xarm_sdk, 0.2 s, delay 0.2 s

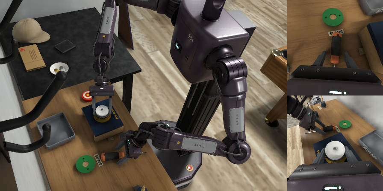R 503 32 92, 19 74 -64, 97 -25 0, 60. L 481 227 18, 53 -8 -85, -16 -99 0, 60. Base. Camera 681 708 1047, -32 -57 -76, -93 36 12
right.set_servo_cartesian([503.3, 31.6, 91.9, 179.9, -50.2, 75.5])
right.set_gripper_position(465)
left.set_servo_cartesian([481.0, 227.2, 18.0, -179.9, -32.2, -9.2])
left.set_gripper_position(466)
base.move(0.0, 0.0, 0.0)

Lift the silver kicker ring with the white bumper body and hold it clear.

right.set_servo_cartesian([503.4, 31.6, 102.8, 180.1, -50.1, 75.3])
right.set_gripper_position(388)
left.set_servo_cartesian([476.9, 228.1, 28.3, -179.9, -32.2, -9.2])
base.move(0.0, -0.1, 0.0)
